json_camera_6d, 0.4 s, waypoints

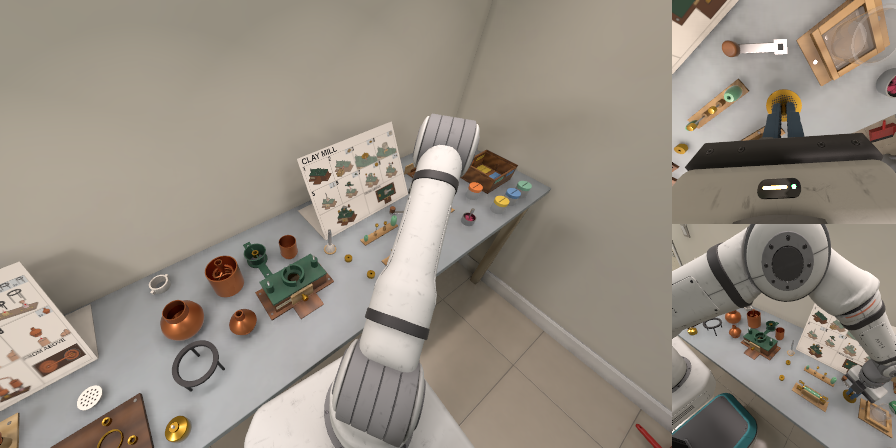R 302 -45 1015, 0 68 74, 99 -8 8, 8. Base. Camera 790, 0 -69 -73
{"arm": {"position": [0.302, -0.045, 1.015], "rotation": [-0.111, -0.731, 0.674, 0.994, -0.081, 0.075], "gripper": 0.008}, "base": [0.000, 0.000, 0.000]}

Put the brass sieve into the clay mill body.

{"arm": {"position": [0.235, -0.052, 0.950], "rotation": [-0.112, -0.728, 0.677, 0.994, -0.081, 0.077], "gripper": 0.000}, "base": [0.000, 0.000, 0.000]}
